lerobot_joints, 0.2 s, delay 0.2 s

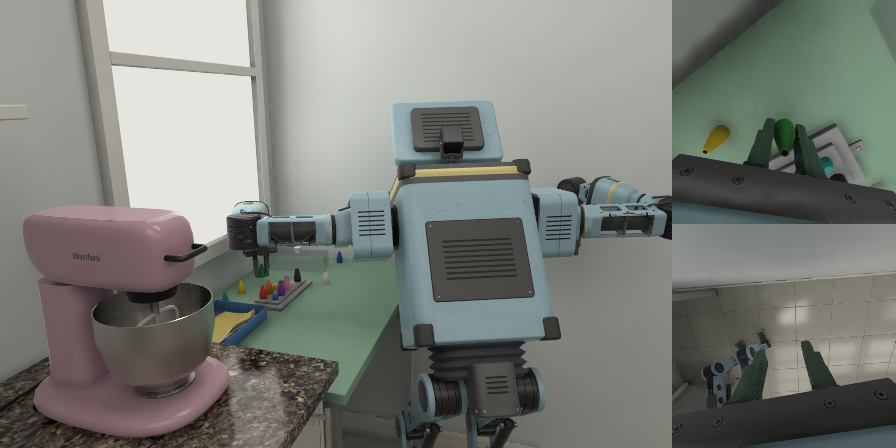R joints 118 109 -76 142 100 -97 48, 262 -434 116, 0 0 -100, -25 -97 0, 42. L joints 98 93 -72 99 91 -85 27, 397 580 43, 0 -1 -100, 36 -93 1, 24. Torso joints 360. Base. Camera -1231 402 609, 97 -5 -24, -6 -100 -3
{"right_j1.pos": 118.1, "right_j2.pos": 108.9, "right_j3.pos": -75.6, "right_j4.pos": 141.7, "right_j5.pos": 100.0, "right_j6.pos": -97.3, "right_j7.pos": 47.9, "right_grip.pos": 38, "left_j1.pos": 97.6, "left_j2.pos": 92.6, "left_j3.pos": -71.5, "left_j4.pos": 98.8, "left_j5.pos": 90.7, "left_j6.pos": -85.3, "left_j7.pos": 27.3, "left_grip.pos": 22, "t1.pos": 360.5, "forward.pos": 0.0, "left.pos": 0.0, "turn_left.pos": 0.0}

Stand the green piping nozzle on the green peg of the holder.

{"right_j1.pos": 118.1, "right_j2.pos": 108.9, "right_j3.pos": -75.6, "right_j4.pos": 141.7, "right_j5.pos": 100.0, "right_j6.pos": -97.2, "right_j7.pos": 47.8, "right_grip.pos": 38, "left_j1.pos": 99.8, "left_j2.pos": 94.0, "left_j3.pos": -67.3, "left_j4.pos": 102.1, "left_j5.pos": 92.2, "left_j6.pos": -91.7, "left_j7.pos": 29.3, "left_grip.pos": 18, "t1.pos": 360.5, "forward.pos": 0.0, "left.pos": 0.0, "turn_left.pos": 0.0}
